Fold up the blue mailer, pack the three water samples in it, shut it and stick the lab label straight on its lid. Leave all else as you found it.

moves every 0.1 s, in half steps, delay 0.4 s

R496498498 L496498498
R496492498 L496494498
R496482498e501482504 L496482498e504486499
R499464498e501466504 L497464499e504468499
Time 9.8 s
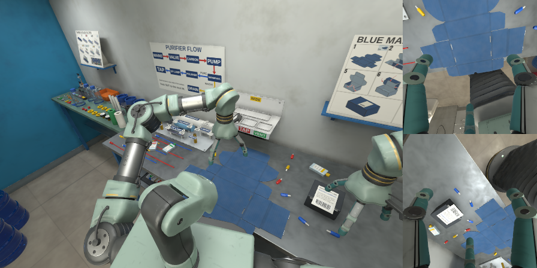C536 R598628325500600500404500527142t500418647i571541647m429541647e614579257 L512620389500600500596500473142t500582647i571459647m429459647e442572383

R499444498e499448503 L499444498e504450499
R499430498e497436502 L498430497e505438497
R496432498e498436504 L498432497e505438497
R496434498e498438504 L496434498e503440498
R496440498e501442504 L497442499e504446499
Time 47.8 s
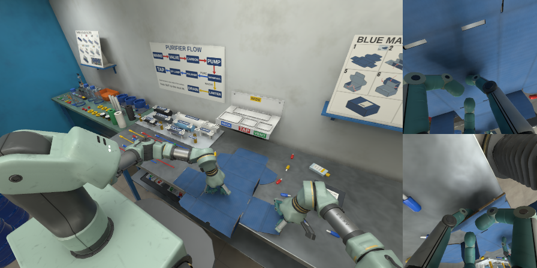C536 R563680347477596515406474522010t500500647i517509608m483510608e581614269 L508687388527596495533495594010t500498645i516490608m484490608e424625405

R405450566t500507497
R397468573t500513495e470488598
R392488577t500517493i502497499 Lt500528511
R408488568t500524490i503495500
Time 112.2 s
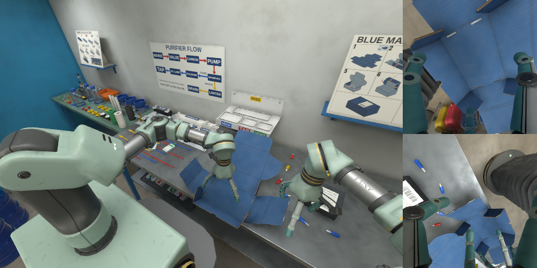C536 R566643337492600500401492508129t500450646i598557627m454527647e583584268 L510662379500600500548500588142t500591642i579455642m420454642e444597405

R474492525487500499500 L384438529500392500500
R470490528487500499500 L366436531500376500500
R470490528487500499500 L360438533500370500500
R467492533487498499500 L368442530500374500500
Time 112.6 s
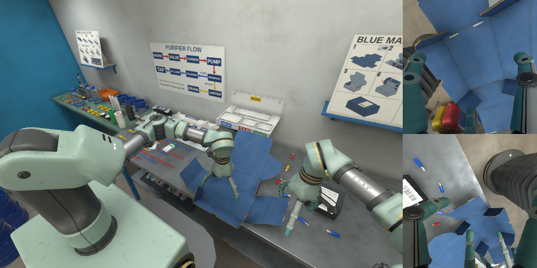C536 R565642338492600499401492508129t500450646i598557627m454527647e583584269 L508659379500600500542500591142t500591642i579455642m420455643e442596406

R441496553487498502500 L403458521500408500500
R411502576486500505500 L442476511498446501500
R385508594486500507500
R375514603485500510500
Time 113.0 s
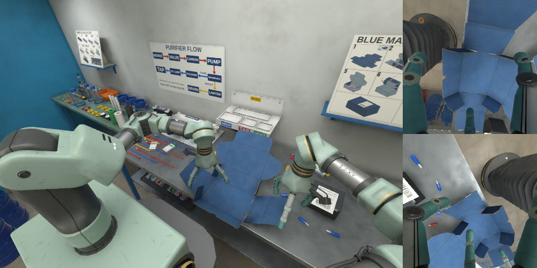C536 R562642342492599493401493509129t500450646i598557627m454527647e582582278 L490650384500600500483500598142t500591642i579455642m420455643e425595412

R372530603479500515500
R376548598471500522500
R383568591465500527500
R393578584462500529500
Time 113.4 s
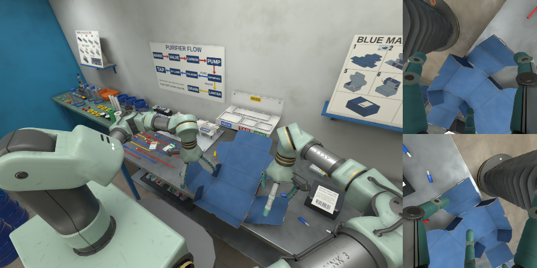C536 R551642352490598485401492509129t500450646i598557627m454527647e577581293 L478645387500600500446500584142t500591642i579455642m420455643e413595414

R418564561469500522500
R452538536
hold
hold
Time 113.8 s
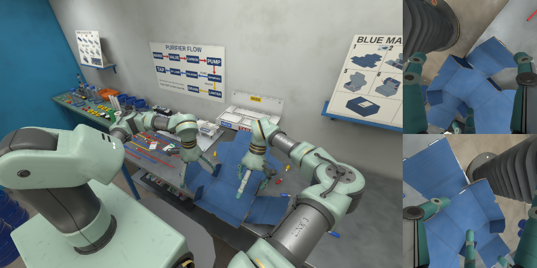C536 R532648368481594471402483510129t500450646i598557627m454527647e564587317 L477645387500600500445500583142t500591642i579455642m420455643e413595414

hold
hold
hold
hold
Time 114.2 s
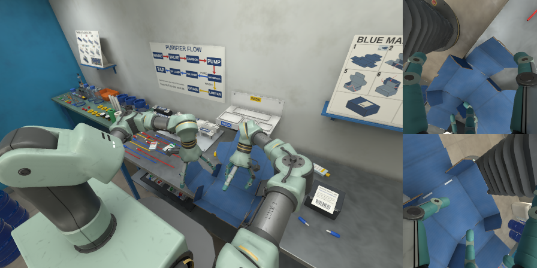C536 R521656376472587458404476513129t500450646i598557627m454527647e550593331 L477645388500600499445500584142t500591642i579455642m420455643e413595414

hold
R502500496
hold
hold
